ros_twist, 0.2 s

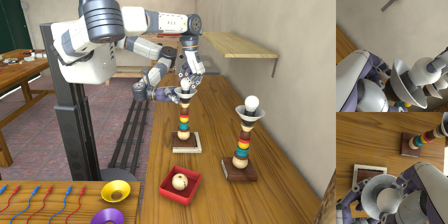R 527 -166 301, -46 18 -87, 81 -31 -50, 25, tips 14 19 124, 16 74 125, 6 45 62, -10 43 56, -22 41 51. L 521 -159 233, 71 -70 0, -70 -71 0, 40, tips 15 -9 124, 15 -85 125, 7 -43 74, -10 -40 66, -21 -39 59. Base. Camera 576 -1014 588, -13 89 -45, 99 15 1

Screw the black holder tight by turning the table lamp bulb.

right_twist: {linear: {x: 0.000, y: 0.000, z: 0.000}, angular: {x: 0.00, y: 0.00, z: 0.00}}
right_gripper: {position: 0.010}
right_thumb: {thumb_x: 0.000, thumb_y: 0.000, thumb_z: 0.000}
right_index: {index_x: 0.000, index_y: 0.000, index_z: 0.000}
right_middle: {middle_x: 0.000, middle_y: 0.000, middle_z: 0.000}
right_ring: {ring_x: 0.000, ring_y: 0.000, ring_z: 0.000}
right_little: {little_x: 0.000, little_y: 0.000, little_z: 0.000}
left_twist: {linear: {x: 0.000, y: 0.000, z: 0.000}, angular: {x: 0.00, y: 0.00, z: 0.00}}
left_gripper: {position: 0.028}
left_thumb: {thumb_x: 0.000, thumb_y: -0.055, thumb_z: 0.000}
left_index: {index_x: 0.000, index_y: 0.060, index_z: 0.000}
left_middle: {middle_x: 0.000, middle_y: 0.000, middle_z: 0.000}
left_ring: {ring_x: 0.000, ring_y: 0.000, ring_z: 0.000}
left_little: {little_x: 0.000, little_y: 0.000, little_z: 0.000}
cmd_vel: {linear: {x: 0.000, y: 0.000}, angular: {z: 0.00}}
